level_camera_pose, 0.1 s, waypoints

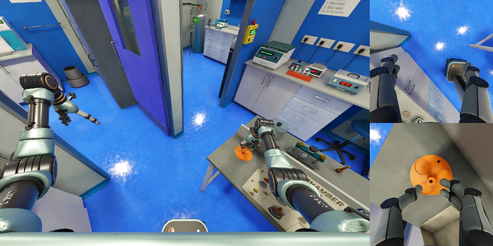R 423 735 431, 0 100 0, 100 0 -7, 34, tips 0 -27 145, 12 25 146, -12 25 146. L -534 472 429, -3 100 9, 100 3 0, 126, tips 0 75 145, 12 -74 147, -12 -74 147. Base. Head 0 48. Camera 808, 0 75 67, 100 0 0
R606684358500600500600500493034t500500500i500500500m500500500 L367618357497600509600503500126t500500500i500500500m500500500 B500500500 E500500

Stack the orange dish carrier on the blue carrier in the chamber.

Ri500499499m500501501 L367618357497599510600503500126 B500501500 E501500
